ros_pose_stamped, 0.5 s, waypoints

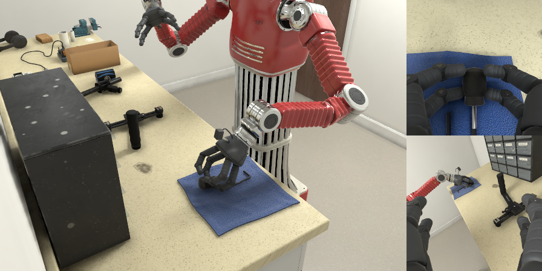R 468 -77 270, 34 91 -26, 85 -41 -33, 126, tips 18 -74 147, 18 74 147, -18 74 147, -18 -74 147. L 624 503 29, 76 -6 -65, -8 -100 0, 20, tips 18 18 130, 18 -18 130, -18 -21 131, -18 21 131. Camera 1020 1176 666, -43 -73 -53, -85 52 -3
right_pose: {position: {x: 0.4676, y: -0.0768, z: 0.2698}, orientation: {x: -0.720, y: -0.331, z: -0.433, w: 0.430}}
right_gripper: {position: 0.1261}
right_thumb: {thumb_x: 0.0184, thumb_y: -0.0738, thumb_z: 0.1467}
right_index: {index_x: 0.0184, index_y: 0.0736, index_z: 0.1467}
right_middle: {middle_x: -0.0184, middle_y: 0.0736, middle_z: 0.1467}
right_ring: {ring_x: -0.0184, ring_y: -0.0736, ring_z: 0.1467}
left_pose: {position: {x: 0.6241, y: 0.5028, z: 0.0286}, orientation: {x: 0.907, y: -0.034, z: 0.418, w: 0.017}}
left_gripper: {position: 0.0204}
left_thumb: {thumb_x: 0.0184, thumb_y: 0.0183, thumb_z: 0.1304}
left_index: {index_x: 0.0184, index_y: -0.0181, index_z: 0.1304}
left_middle: {middle_x: -0.0184, middle_y: -0.0213, middle_z: 0.1315}
left_ring: {ring_x: -0.0184, ring_y: 0.0213, ring_z: 0.1314}

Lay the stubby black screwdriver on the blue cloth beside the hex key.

right_pose: {position: {x: 0.4677, y: -0.0768, z: 0.2698}, orientation: {x: -0.720, y: -0.331, z: -0.433, w: 0.430}}
left_pose: {position: {x: 0.6241, y: 0.5027, z: 0.0290}, orientation: {x: 0.908, y: -0.034, z: 0.418, w: 0.017}}
left_gripper: {position: 0.0460}
left_thumb: {thumb_x: 0.0184, thumb_y: 0.0311, thumb_z: 0.1315}
left_index: {index_x: 0.0184, index_y: -0.0301, index_z: 0.1304}
left_middle: {middle_x: -0.0184, middle_y: -0.0191, middle_z: 0.1235}
left_ring: {ring_x: -0.0184, ring_y: 0.0196, ring_z: 0.1246}
